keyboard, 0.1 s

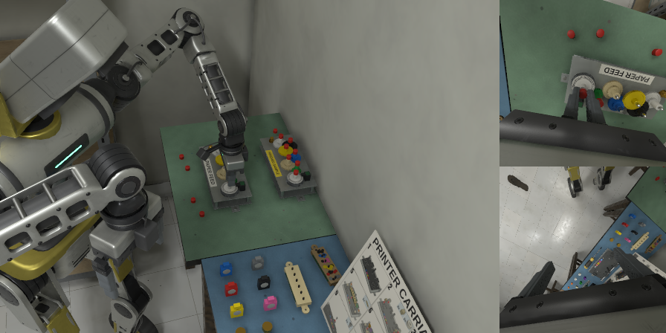R -152 692 470, 0 100 0, 47 0 88, 110. L -5 1045 1001, 0 100 0, -25 0 97, 14. Base. Camera 1129, 3 70 71, 100 -5 0

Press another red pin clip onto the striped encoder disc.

L> f7 x14
